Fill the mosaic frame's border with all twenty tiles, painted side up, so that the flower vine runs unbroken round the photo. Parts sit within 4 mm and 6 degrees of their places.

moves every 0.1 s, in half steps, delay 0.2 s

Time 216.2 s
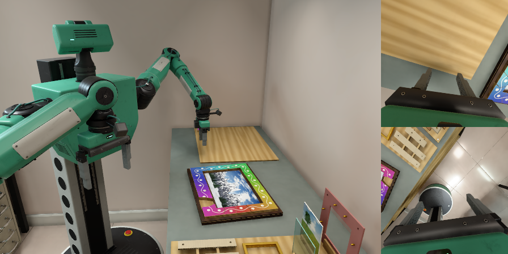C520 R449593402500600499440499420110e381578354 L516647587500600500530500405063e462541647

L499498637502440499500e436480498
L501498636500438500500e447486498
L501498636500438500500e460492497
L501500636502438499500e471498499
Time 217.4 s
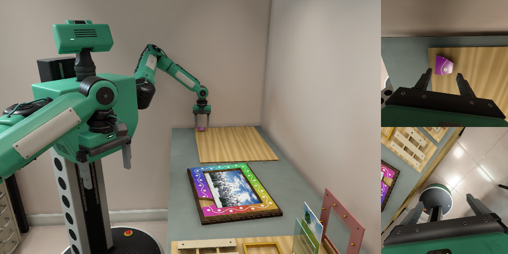C520 R449593402500600499440499420110e381578354 L517653660499600499599500489063e445541649

L497496499
hold
hold
hold
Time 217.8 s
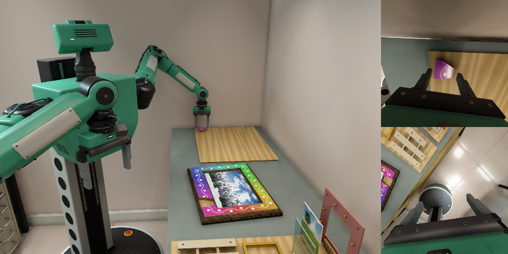C520 R449593402500600499440499420110e381578354 L517654661500600500600500490063e445541649

hold
hold
L497498497
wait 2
L497496499
hold
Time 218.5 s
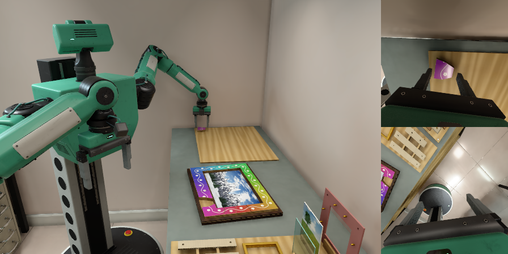C520 R449593402500600499440499420110e381578354 L517654661500600500600500490063e445541649

L497500499
L497510497
L497520497
L497524497
L497520499
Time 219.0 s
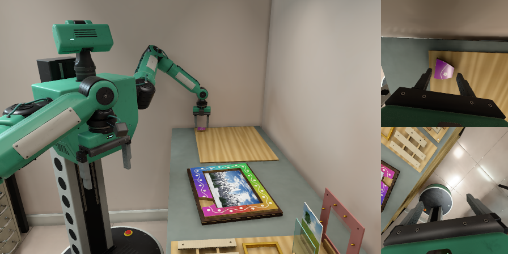C520 R449593402500600499440499420110e381578354 L517655660500600500600500490063e446542649

L497512499
hold
hold
L498496501500500500477
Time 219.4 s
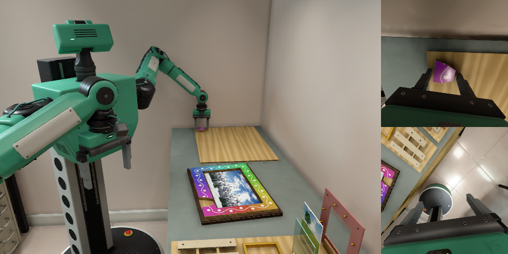C520 R449593402500600499440499420110e381578354 L517659660499600500600500490063e448543649

hold
hold
hold
hold
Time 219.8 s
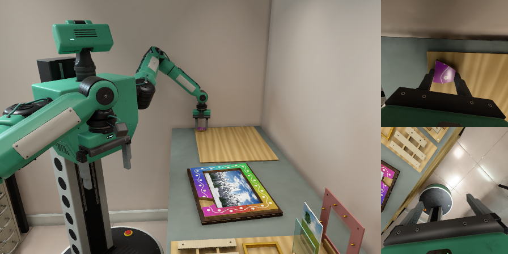C520 R449593402500600499440499420110e381578354 L517659660499600500600501490050e448543649

hold
L497482499
L497468499
L497458493502506499500
L498460479499516498500
L497466462500532500500
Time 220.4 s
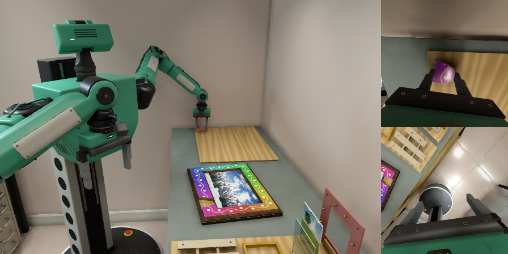C520 R449593402500600499440499420110e381578354 L517655660499600500599501490050e445540648

L499474446500548500500e484494498
L499482431500560500500
L497488421498568501500
L498492416498572501500
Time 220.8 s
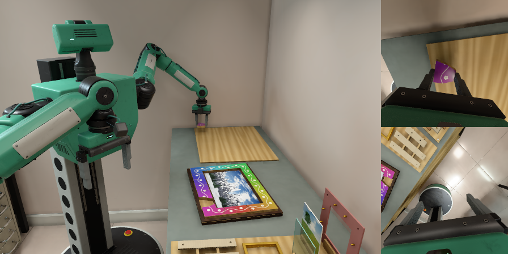C520 R449593402500600499440499420110e381578354 L517649652500600501593500464050e442538648

L498496418500574500500
L498498418500574500500
L498500416498572501500e512508504
L498498416498572501500e515512505
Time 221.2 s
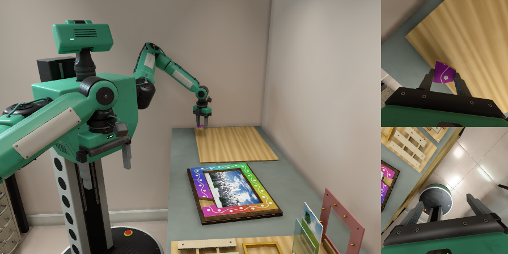C520 R449593402500600499440499420110e381578354 L517648635500600501563501422050e443537647

L497498419500572500500
L498498418500572500500
L498500416498572501500
L498498418498572501500e538512502
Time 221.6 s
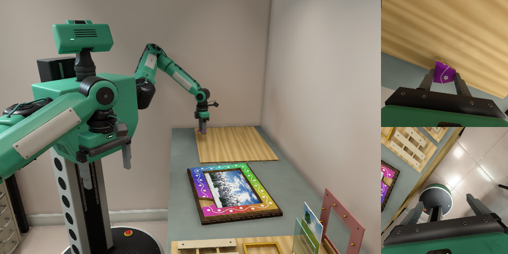C520 R449593402500600499440499420110e381578354 L516648618500600501515501401050e448539648

L497498419500572500500e538518503
L498498418500572500500e546522502
L498498416497572499500e550522501
L498500418498572501500e558524498
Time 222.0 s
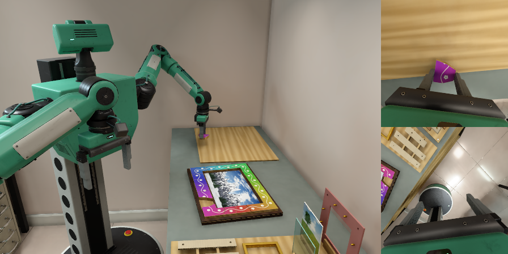C520 R449593402500600499440499420110e381578354 L516648601500600501464500407050e456542648

L498498418500572500500e563528495
L498498418500572500500e567532494
L498498416498572501500e570536492
L496500417498572501500e573542489
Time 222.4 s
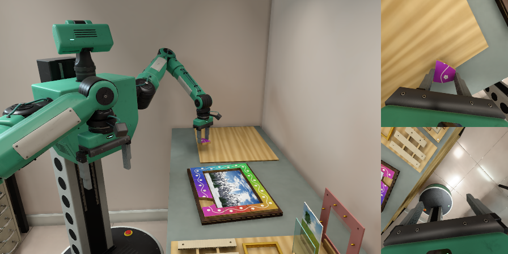C520 R449593402500600499440499420110e381578354 L516648583500600500422500438050e469547647

L497500419499572498500e574548484
L498498418499572498500
L498498418500572500500
L498498418500572500500
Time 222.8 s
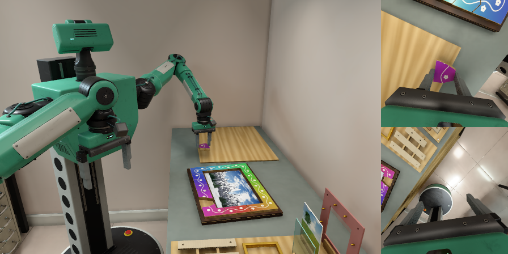C520 R449593402500600499440499420110e381578354 L516648566500600500401500485050e484557644

L496498417500572500500
L496498417500572500500
L498498418498572501500
L498500418498572501500
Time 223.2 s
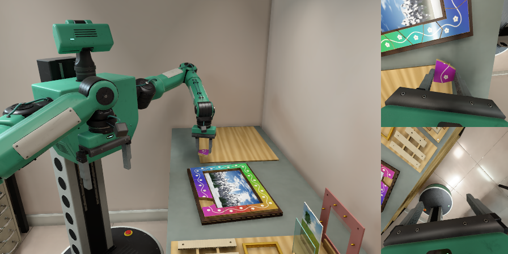C520 R449593402500600499440499420110e381578354 L515648549500600500407500537050e501570636

L498500418500572500500
L497498419499572498500
L498498418499572498500
L498498418499572498500e561550414
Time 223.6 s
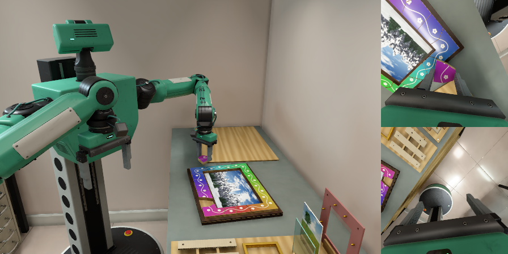C520 R449593402500600499440499420110e381577354 L515648532499600500438500578050e516584623

L498498416500572500500
L498498416498572501500
L497500419498572501500
L497498421500572500500
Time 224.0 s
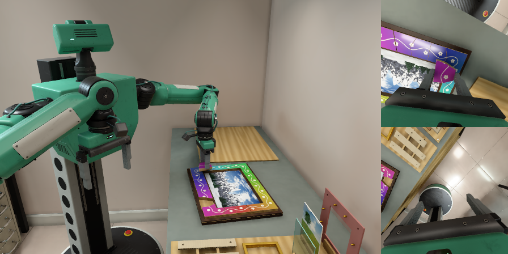C520 R449593402500600499440499420110e381578354 L515648515500600500486500599050e527594605

L497498419500572500500
L498498418499572498500
L498498418497572499500
L497498419498572501500
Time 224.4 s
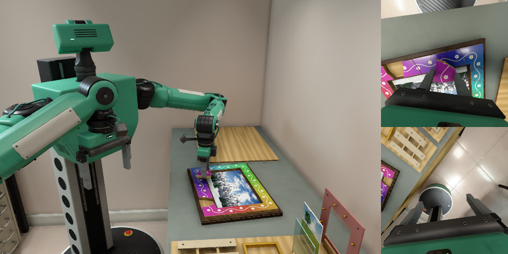C520 R449593402500600499440499420110e381577354 L515648498500600500537500593050e535600587

L497500419500574500500
L499502420499574498500
L499504420497572499500e512496415
L498508427498564501500
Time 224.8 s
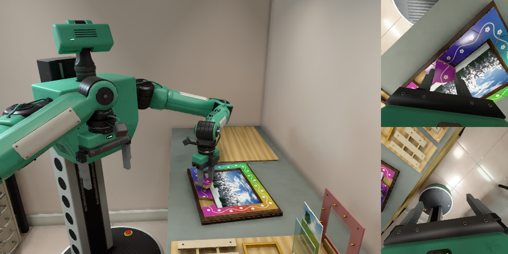C520 R449593402500600499440499420110e381577354 L515648481500600500579500562050e539602568

L498512438500556500500
L497516458500540500500
L500516474497526499500
L500512489
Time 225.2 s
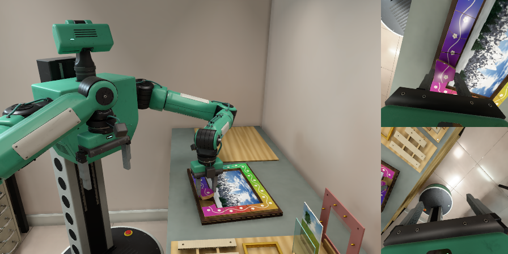C520 R449593402500600499440499420110e381577354 L514651466500600501598500522050e540602555

hold
L499498503500500500500
L499498503
hold
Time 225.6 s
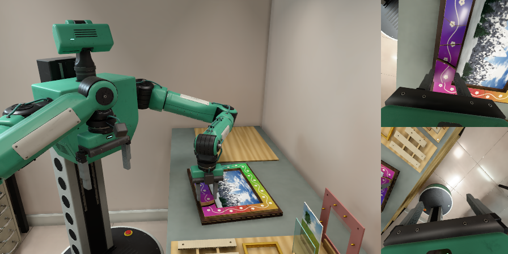C520 R449593402500600499440499420110e381577354 L515653464500600500599500514050e540602554

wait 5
L499498503
L500498504
hold
hold
hold
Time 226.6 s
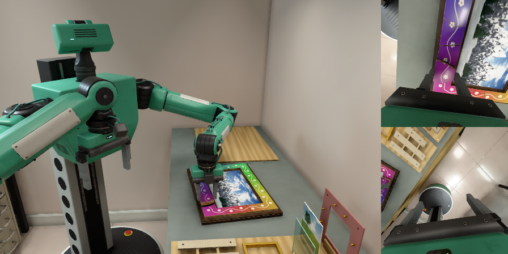C520 R449593402500600499440499420110e381577354 L515653464500600500599500515050e540602554

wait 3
L499502498504500500500
L500506496507500501500
L501510497505500502500
L501514502
L499516503
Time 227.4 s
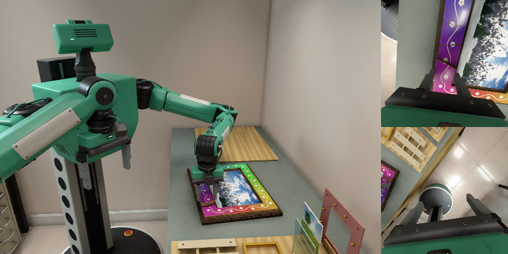C520 R449593402500600499440499420110e381577354 L515654464499600503599500515050e539603552

L499514503
L498508501
hold
hold
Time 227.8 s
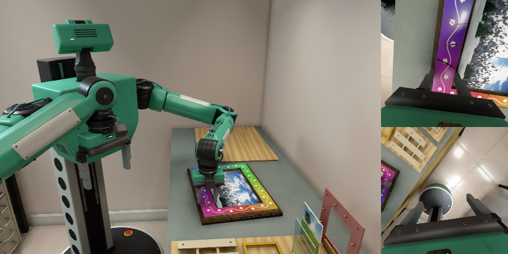C520 R449593402500600499440499420110e381577354 L515657464499600503599500515050e539604552

hold
hold
L498500501500500500513
hold
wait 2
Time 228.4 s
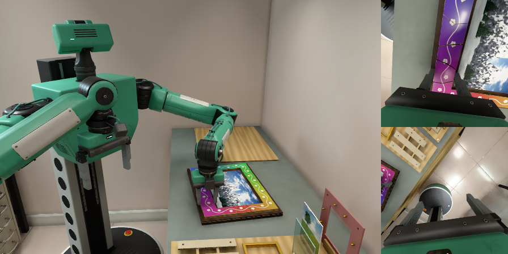C520 R449593402500600499440499420110e381577354 L515657464499600504599500515063e539604552

L501490502
L501476502
L497468503500500500517
L494472507
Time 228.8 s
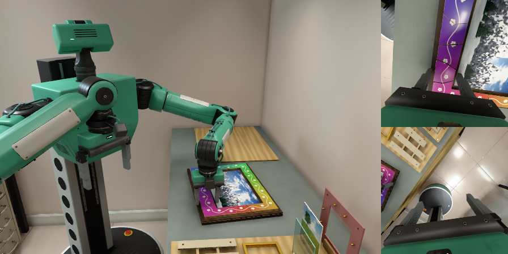C520 R449593402500600499440499420110e381577354 L515655464499600503599500515063e539603552

L488470514
L482456520497500499500
L477442529
L472430536498500501500
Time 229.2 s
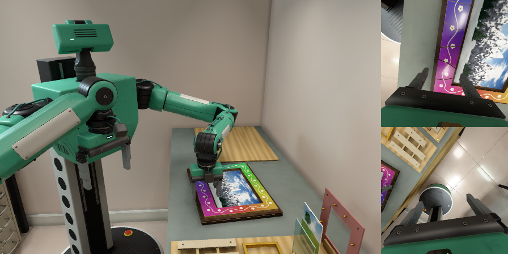C520 R449593402500600499440499420110e381577354 L513648466500600503599500515080e540600554

L470426536498500501500
L471424538
L472428536497500499500e508456520
L473434533e509438516
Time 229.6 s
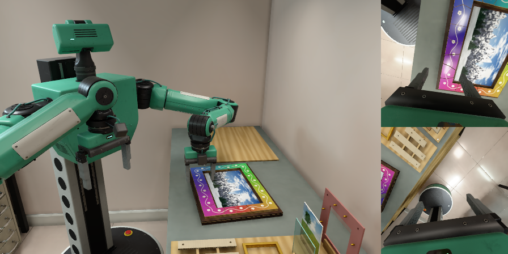C520 R449593402500600499440499420110e381577354 L507634473500600501599500515080e541594558

L478448526e507448512
L485464517
L491482510
hold
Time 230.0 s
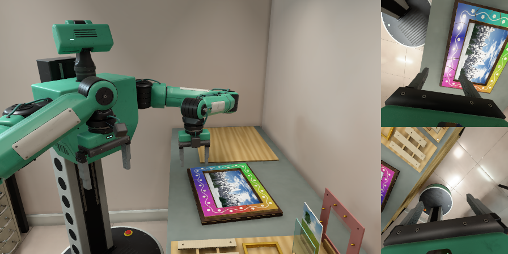C520 R449593402500600499440499420110e381578354 L503623479500600500599500515080e543585561

L499498503
hold
hold
hold
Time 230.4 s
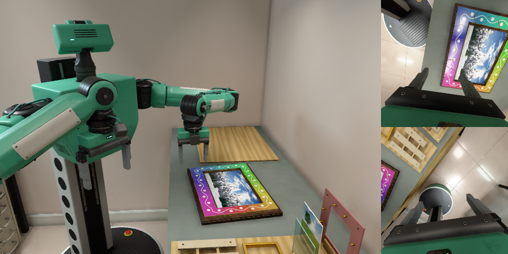C520 R449593402500600499440499420110e381578354 L503622479500600500599500515080e543584561

hold
hold
hold
hold
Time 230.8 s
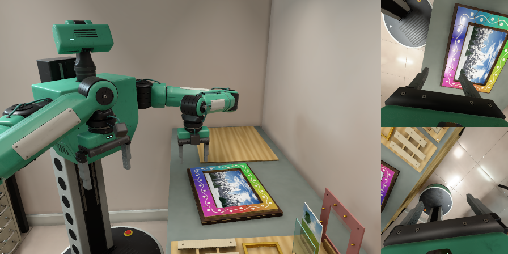C520 R449593402500600499440499420110e381578354 L503622479500600500599500515080e543584561

hold
hold
hold
hold
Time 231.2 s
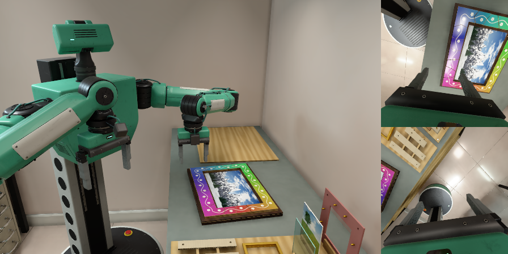C520 R449593402500600499440499420110e381578354 L503622479500600500599500515080e543584561

done
